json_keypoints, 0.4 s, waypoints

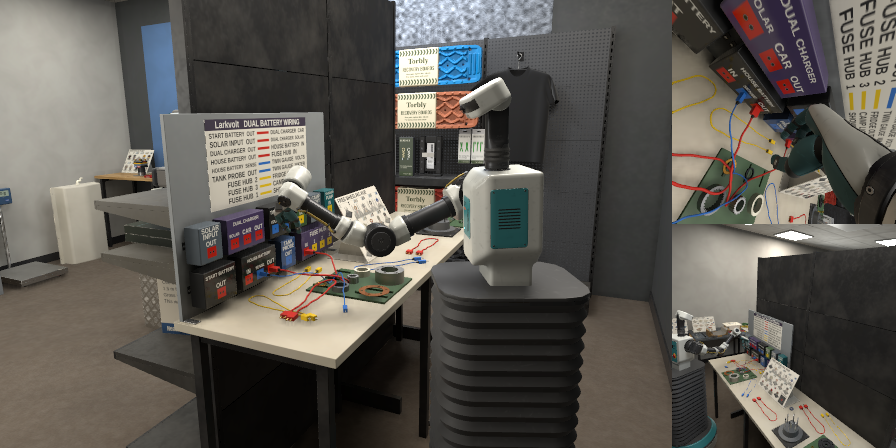R 604 -271 1083, -29 -40 -87, 85 -52 -5, 17, tips 15 25 125, 15 69 126, 6 43 74, -10 40 66, -22 39 59. Base. Camera 347 1336 1453, 7 -97 -21, -100 -6 -2
{"arm": {"points": [639.2, -223.2, 1187.2, 588.7, -261.5, 1083.7, 619.9, -280.4, 1081.9], "thumb": [15.2, 24.9, 124.7], "index": [15.0, 69.5, 125.8], "middle": [6.1, 43.5, 73.8], "ring": [-10.0, 40.3, 66.1], "little": [-21.7, 39.1, 59.2]}, "base": [0.0, 0.0, 0.000]}

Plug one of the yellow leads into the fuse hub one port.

{"arm": {"points": [639.4, -224.8, 1186.9, 588.8, -263.0, 1083.4, 620.1, -281.9, 1081.6], "thumb": [15.3, 24.7, 124.8], "index": [14.8, 69.2, 125.7], "middle": [6.0, 43.6, 74.1], "ring": [-10.1, 40.2, 65.8], "little": [-21.4, 39.2, 59.2]}, "base": [-32.7, -87.3, 0.034]}
